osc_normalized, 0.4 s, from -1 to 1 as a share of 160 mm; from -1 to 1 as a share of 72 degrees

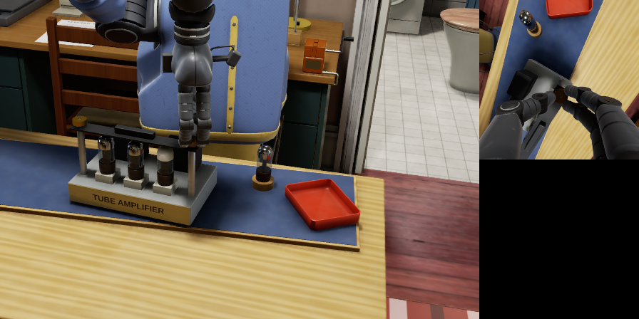R 678 -23 191, -1 1 -100, 98 18 0, 13, tips 0 -18 176, 15 18 178, -15 17 177. Camera 1725 33 725, -87 3 -49, 1 100 5

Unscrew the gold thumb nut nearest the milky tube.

[0.005, -0.007, 0.003, -0.001, -0.007, 0.580, 1.00, 0.000, 0.000, 0.000, 0.000, 0.000, 0.000, 0.000, 0.000, 0.000]
